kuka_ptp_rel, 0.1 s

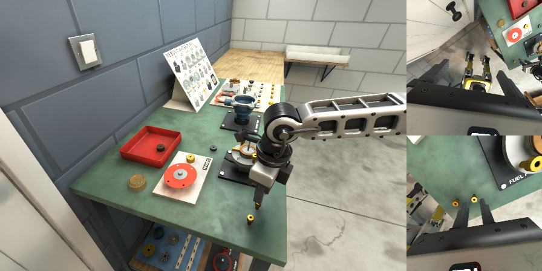R joints 106 75 -120 128 -95 76 24, 329 -294 63, 0 0 -100, 49 -87 0, 26. L joints 156 22 -124 77 -33 104 -137, 380 136 457, 0 0 -100, 0 -100 0, 110. Torso joints 431. Base. Head -25 36. Camera 119 -37 460, 73 -34 -59, -42 -91 0

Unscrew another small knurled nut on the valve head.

R: PTP_REL {A1 1.64, A2 0.44, A3 1.72, A4 0.32, A5 2.24, A6 2.47, A7 -0.32}
